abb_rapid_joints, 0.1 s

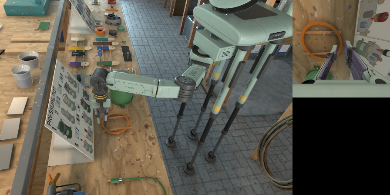R joints -43 104 91 76 76 92 -107, 824 48 58, 0 1 -100, 96 -28 0, 20. Torso joints 596. Base. Camera 1034 755 879, -40 -62 -67, -88 46 10
MoveAbsJ [-43.4,104.1,91.2,76.3,76.3,92.3,-106.6], vmax, fine, tool0;
g_MoveTo 20.4;
Set_torso [595.6];
Set_base [0.0,0.0,0.0];

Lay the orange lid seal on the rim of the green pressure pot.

MoveAbsJ [-43.2,103.3,91.6,76.0,76.4,92.0,-106.7], vmax, fine, tool0;
